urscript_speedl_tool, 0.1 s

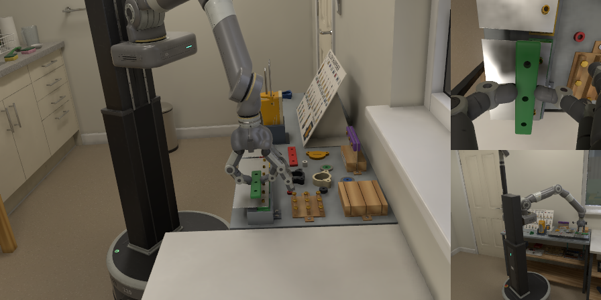R 28 609 1174, 3 100 -1, 100 -3 -8, 21, tips 0 -23 157, 30 95 177, 0 21 160, -30 95 176. Base. Camera 1457, -4 39 92, 100 10 0

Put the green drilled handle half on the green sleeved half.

speedl(in_tool([-0.004, 0.050, 0.033, -0.02, -0.03, 0.05]), a=5)
rq_move(245)
set_thumb([0.000, 0.000, 0.000])
set_index([0.000, 0.000, 0.000])
set_middle([0.000, 0.000, 0.000])
set_ring([0.000, 0.000, 0.000])
set_base([0.000, 0.000, 0.00])
